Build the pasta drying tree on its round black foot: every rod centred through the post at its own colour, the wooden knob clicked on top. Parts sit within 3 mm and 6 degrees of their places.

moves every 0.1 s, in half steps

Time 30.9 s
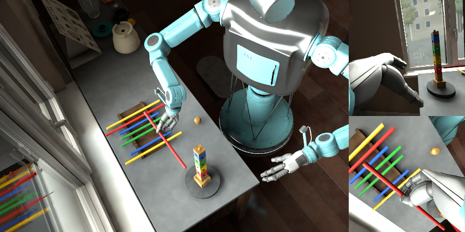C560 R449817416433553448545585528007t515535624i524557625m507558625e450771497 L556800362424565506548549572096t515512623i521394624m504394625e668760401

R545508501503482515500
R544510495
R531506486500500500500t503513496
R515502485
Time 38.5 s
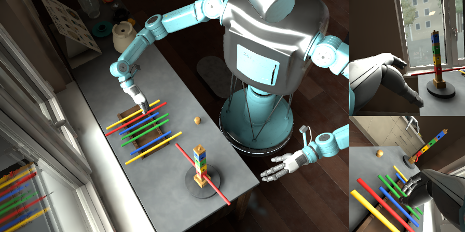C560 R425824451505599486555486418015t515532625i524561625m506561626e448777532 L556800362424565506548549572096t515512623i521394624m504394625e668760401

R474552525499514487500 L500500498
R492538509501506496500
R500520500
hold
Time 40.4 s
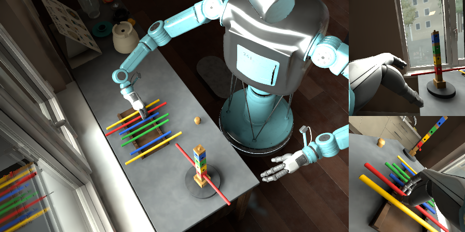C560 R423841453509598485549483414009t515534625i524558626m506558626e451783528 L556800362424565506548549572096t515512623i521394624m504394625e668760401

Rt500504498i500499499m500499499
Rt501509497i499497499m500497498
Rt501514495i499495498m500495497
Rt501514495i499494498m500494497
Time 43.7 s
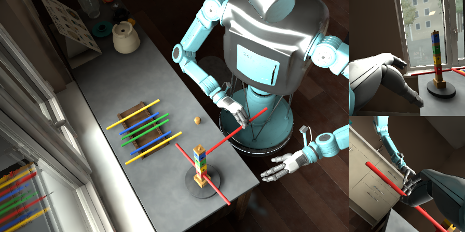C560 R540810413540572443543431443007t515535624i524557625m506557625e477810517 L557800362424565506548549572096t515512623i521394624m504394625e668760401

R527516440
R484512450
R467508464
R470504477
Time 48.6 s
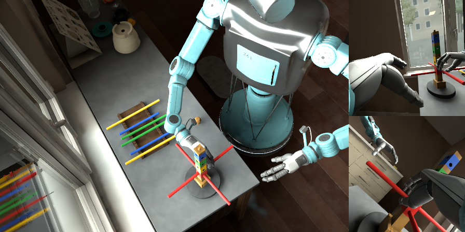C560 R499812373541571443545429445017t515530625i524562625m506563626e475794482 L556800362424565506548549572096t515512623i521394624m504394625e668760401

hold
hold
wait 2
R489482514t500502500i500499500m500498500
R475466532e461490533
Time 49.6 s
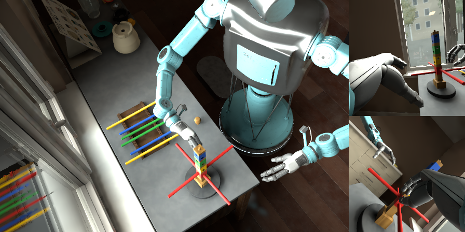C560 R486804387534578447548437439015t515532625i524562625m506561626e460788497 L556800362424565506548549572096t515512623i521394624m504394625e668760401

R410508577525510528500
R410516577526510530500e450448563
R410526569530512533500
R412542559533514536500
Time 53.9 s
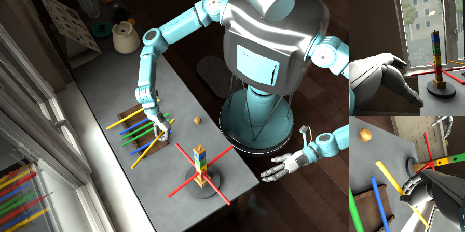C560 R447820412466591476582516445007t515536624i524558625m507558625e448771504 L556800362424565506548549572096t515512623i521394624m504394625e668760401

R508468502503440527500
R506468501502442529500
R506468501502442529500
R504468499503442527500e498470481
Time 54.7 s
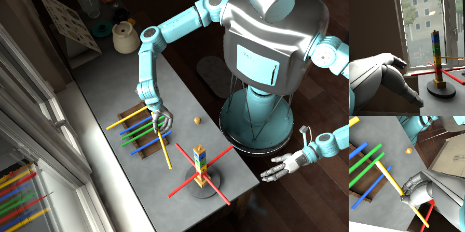C560 R449805411466577446581553525007t515536624i524558625m507558625e447761497 L556800362424565506548549572096t515512623i521394624m504394625e668760401

R514472503502442529500
R524476505501446527500
R538492506501466516500
R547504502501486506500
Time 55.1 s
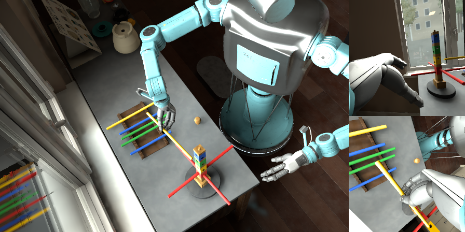C560 R455802411473573437560564548007t515536624i524558625m507558625e447758496 L556800362424565506548549572096t515512623i521394624m504394625e668760401

R540508492
R526502483
R511500488
Rt502513496m499492497
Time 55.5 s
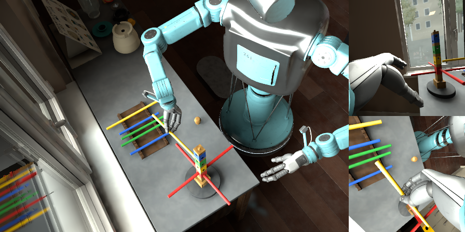C560 R460802409473573437560564548007t515536624i524558625m507558625e449759493 L556800362424565506548549572096t515512623i521394624m504394625e668760401

R500500500
hold
hold
R500498498502504500500
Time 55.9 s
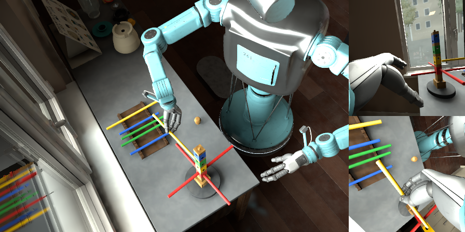C560 R460802409473573437560564548007t515536624i524558625m507558626e449759493 L556800362424565506548549572096t515512623i521394624m504394625e668760401

R501498496504508503500
R504498493502508502500
R506498493
R505500495500500500500
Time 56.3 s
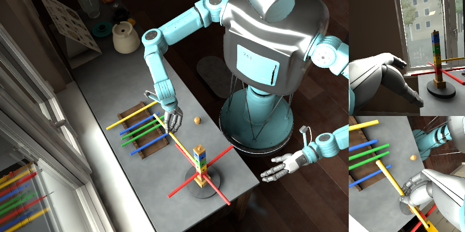C560 R461802408469573439561564546007t515536624i524558625m507557626e450758491 L556800362424565506548549572096t515512623i521394624m504394625e668760401

R505500495
R508500491e504492491
R509500488
R506500491
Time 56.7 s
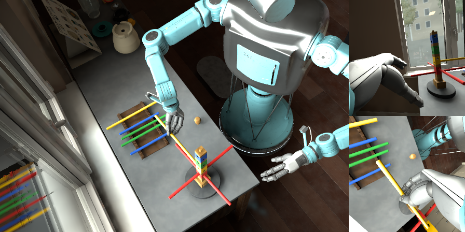C560 R462802406469573439561564547007t516536624i524558625m507557626e451757489 L556800362424565506548549572096t515512623i521394624m504394625e668760401

R503500496
hold
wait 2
R497498504
R494498509
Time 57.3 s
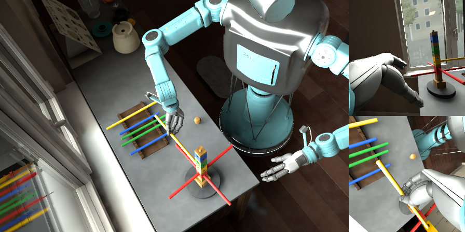C560 R462802407470573439561564547007t516536624i524558625m507557626e450757490 L556800362424565506548549572096t515512623i521394624m504394625e668760401

R489500514
R489500516
hold
R497500504
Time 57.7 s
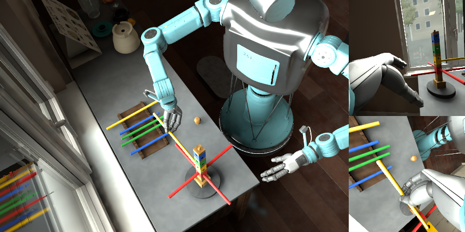C560 R460802409470573439561564547007t516536624i524558625m507557626e449757492 L556800362424565506548549572096t515512623i521394624m504394625e668760401

hold
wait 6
R499500496502496500500
R499500494502492500500
R501498494502494502500
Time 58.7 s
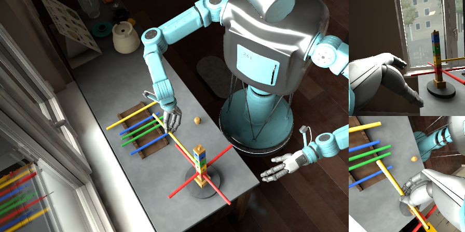C560 R460802408471574439560564549007t516536624i524558625m507557626e450757491 L556800362424565506548549572096t515512623i521394624m504394625e668760401

R503498495
R504500493
R506500493
R508500491
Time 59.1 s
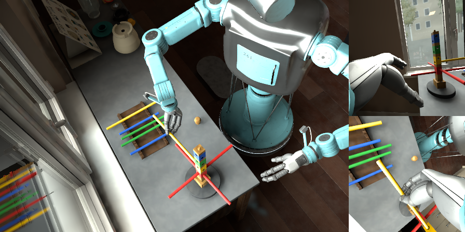C560 R461802407471574439558564550007t516536624i524558625m507557626e450757490 L556800362424565506548549572096t515512623i521394624m504394625e668760401

R508500489
R506500491
hold
hold
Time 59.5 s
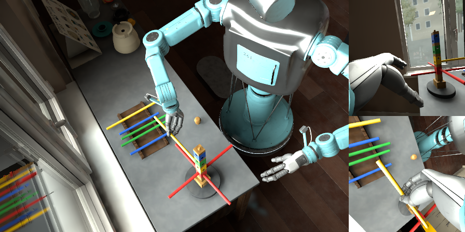C560 R462802405471574439558564550007t516536624i524558625m507557626e451757488 L556800362424565506548549572096t515512623i521394624m504394625e668760401

hold
hold
R502500498500498498500
R505500495
R506500493
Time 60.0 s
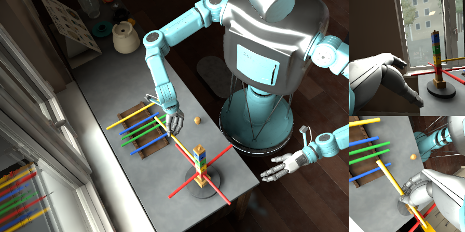C560 R463802405472574439559564550007t516536624i524558625m507557626e451757488 L556800362424565506548549572096t515512623i521394624m504394625e668760401

R506500493
hold
hold
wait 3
R510500484
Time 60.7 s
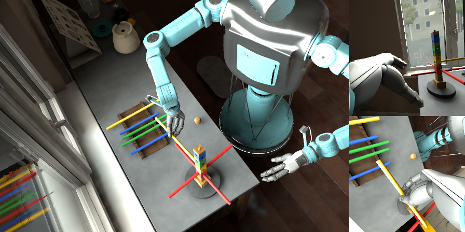C560 R463802404472574439559564550007t516536624i524558625m507557626e452757487 L556800362424565506548549572096t515512623i521394624m504394625e668760401

R521498468498498500500
R534498456
R541500451
R544500446
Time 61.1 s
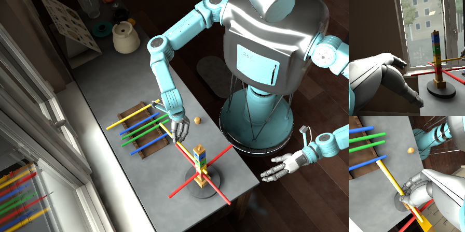C560 R470802395473574438558564550007t516536624i524558625m507557626e457757478 L556800362424565506548549572096t515512623i521394624m504394625e668760401

R544500444
R544500444
R546500444t500514495
R544498444
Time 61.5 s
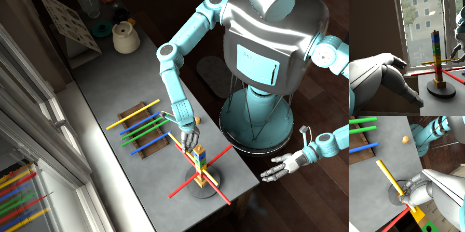C560 R479802383473574438558564550007t515536624i524558625m507557626e468756467 L556800362424565506548549572096t515512623i521394624m504394625e668760401

R541498449
R530500463
R519500475
R509500488
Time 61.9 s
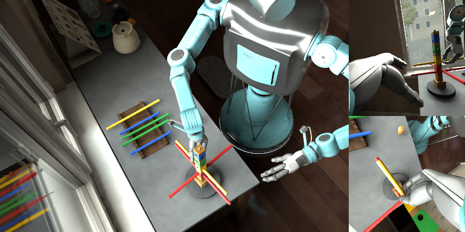C560 R486802375473574438558564550007t515536624i524558625m507558626e479754459 L556800362424565506548549572096t515512623i521394624m504394625e668760401

hold
hold
hold
hold
Rt501510497i499496499m499494497
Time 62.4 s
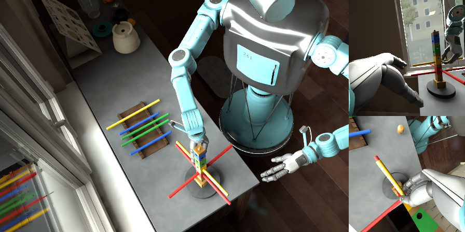C560 R486802374473574438558564550007t515536624i524558625m507558626e479754459 L556800362424565506548549572096t515512623i521394624m504394625e668760401

Rt500503499i500499500m500498499
Rt500499500i500501500m500501500
Rt500499500m500501500
Rt500498500i500502500m500502500
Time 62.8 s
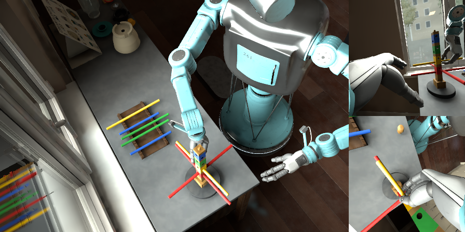C560 R486802374473574438558564550010t515534625i524560625m506559626e479754459 L556800362424565506548549572096t515512623i521394624m504394625e668760401

Rt500498500i500502500m500502500
Rt500496500i500504500m500504500
Ri500502500
Rm500502499
hold
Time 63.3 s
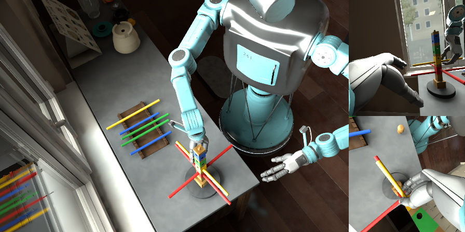C560 R486802375473573438558564550018t515530625i524563625m507563625e479754459 L556800362424565506548549572096t515512623i521394624m504394625e668760401

hold
hold
R507482516t501503500i499499500m500499500e480488510
R511464535500502500500t501507498i499497499m500497499
R498458559502514492500t500502500i500499500m500499500
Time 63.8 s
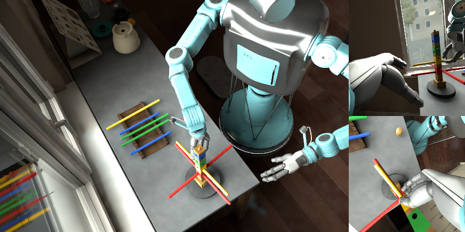C560 R488798378472573438558564550014t515533624i523562625m506562625e475752461 L556800362424565506548549572096t515512623i521394624m504394625e668760401

R476466575504526482500t500499500m500499500
R450484582504538472500
R432502582505546466500
R424510582505550464500
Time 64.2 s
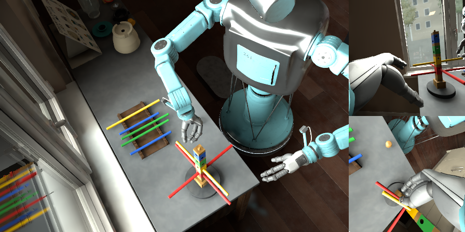C560 R478794395471580447579551533014t515532624i524562625m506561625e459756476 L556800362424565506548549572096t515512623i521394624m504394625e668760401

R422512582505550464500e439526596
R422514582505550464500e449522600
R422518582505550464500e458524602
R422522582505550464500e469524602
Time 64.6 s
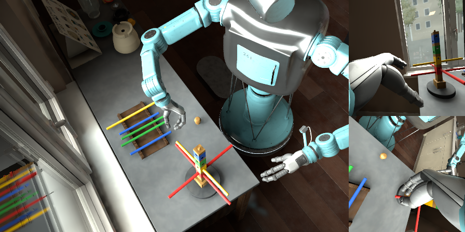C560 R462797413476588460596527501014t515532624i524562625m506561625e448761497 L556800362424565506548550572096t515512623i521394624m504394625e668760401

R421528584505550464500e477522601
R419532583505550464500e486518599
R419538583505550466500e493516594
R422544582505550466500e498512587
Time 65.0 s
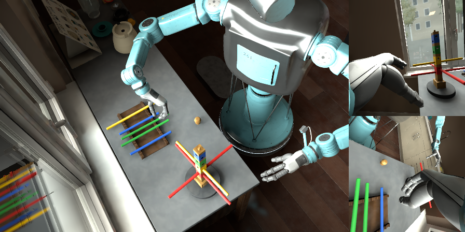C560 R445804431487595471594502465014t515532624i524562625m506561625e444765518 L556800362424565506548549572096t515512623i521394624m504394625e668760401

R422548582505550466500e502510580
R422550582505548466500e506508569
R424552580505548466500
R427554577505546468500
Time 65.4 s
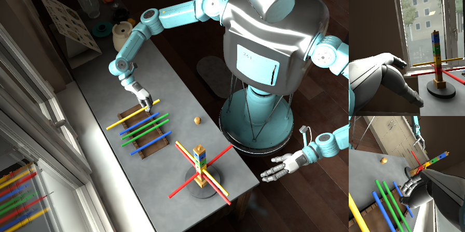C560 R429815449502597476573482434014t515532624i524562625m506561625e445767533 L556800362424565506548549572096t515512623i521394624m504394625e668760401

R432562572504544472500
R447566557503534478500
R466564538503522484500
R484552517502510492500
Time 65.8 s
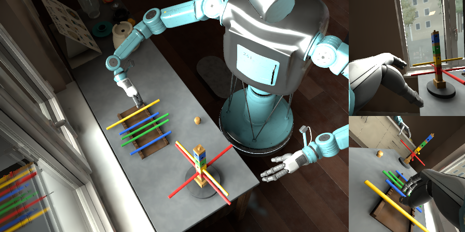C560 R418828461514596476549472417014t515532624i524562625m506561625e447772536 L556800362424565506548549572096t515512623i521394624m504394625e668760401

R495536505
R500516500
R500504500
hold
hold
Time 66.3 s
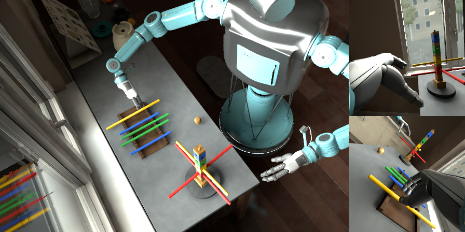C560 R417833462514596476548472417014t515532624i524562625m506561625e448774535 L556800362424565506548549572096t515512623i521394624m504394625e668760401

hold
R501520494
R504538491
R506542491500498500500
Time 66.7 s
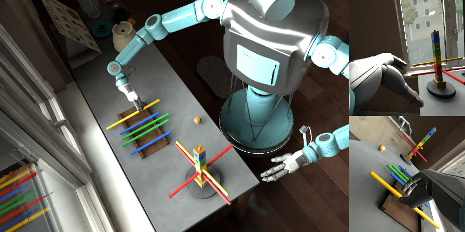C560 R418838461514596476548472417014t515532624i524562625m506561625e448776532 L556800362424565506548549572096t515512623i521394624m504394625e668760401

R504532493
hold
R500506498
hold
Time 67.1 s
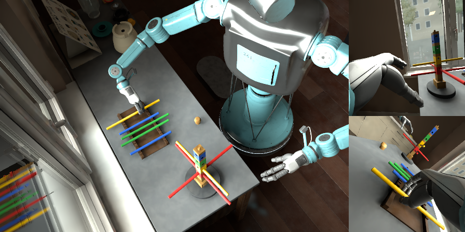C560 R418841460514596476549472417014t515532624i524562625m506561625e449778529 L556800362424565506548549572096t515512623i521394624m504394625e668760401

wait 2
Rt500504500i500495500m500496500
hold
Rt500504500i500495500m500496500
Rt500502499i499499499m500500499
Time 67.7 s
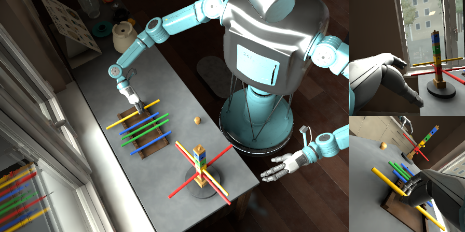C560 R418841460514596476549472417010t515534625i524558626m507559625e449779529 L556800362424565506548549572096t515512623i521394624m504394625e668760401

Rt500507498i499497499m500498499
Rt501512496i499495498m499496498
Rt501512496i499494498m499495498
Rt501512496i499492497m499494497
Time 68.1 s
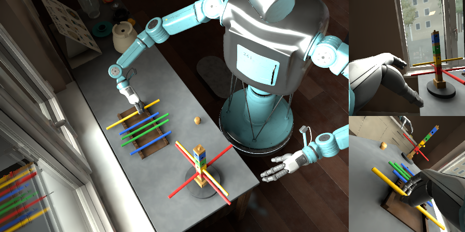C560 R418841460514596476549472417008t515536624i524559626m506559625e449779529 L556800362424565506548549572096t515512623i521394624m504394625e668760401

hold
hold
R500474500i498493498m500494498e492480517
R504446499
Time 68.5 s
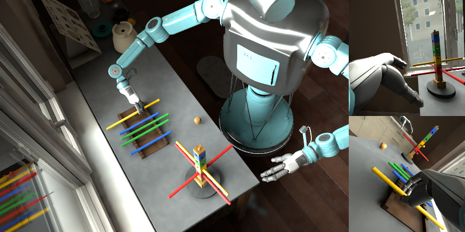C560 R418840460514596476549472417007t515536624i524558625m506558625e448777531 L556800362424565506548549572096t515512623i521394624m504394625e668760401

R521428496
R545424491498498498500
R575434485495498497500
R601446478493496496500
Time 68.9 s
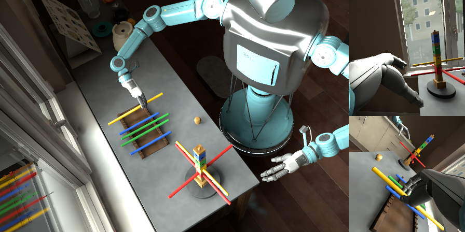C560 R427825458515596475549471418007t515536624i524558626m506558625e447769542 L556800362424565506548549572096t515512623i521394624m504394625e668760401

R615452477493496496500
R617452475495496495500
R617454475493496494500
R616456471493496494500e500480512
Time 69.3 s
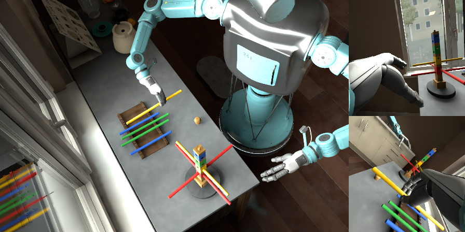C560 R452814453518594471550466420007t515536624i524558626m506558625e449764551 L556800362424565506548549572096t515512623i521394624m504394625e668760401

R617458467493494496500e496488497
R616460463493494496500
R615464458493496494500
R614468454495496495500
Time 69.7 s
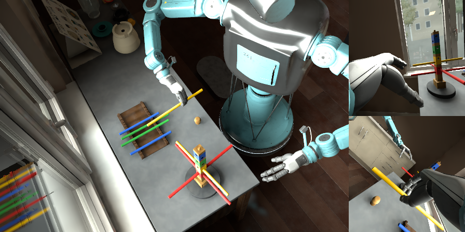C560 R477806445521592468552462424007t515536624i524558626m506558625e448763548 L556800362424565506548549572096t515512623i521394624m504394625e668760401

R614472450495496495500
R613474448493496496500
R611478445493496496500
R610480441495498497500
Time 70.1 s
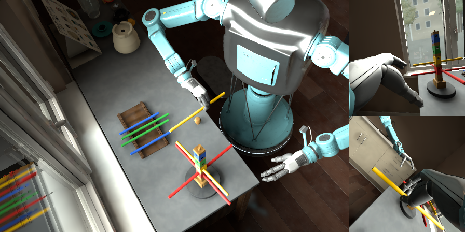C560 R501801434524590465553457427007t515536624i524558626m506558625e446771533 L556800362424565506548549572096t515512623i521394624m504394625e668760401

R609482439495498497500
R607482436495498497500
R605484436495498497500
R603484436495498497500
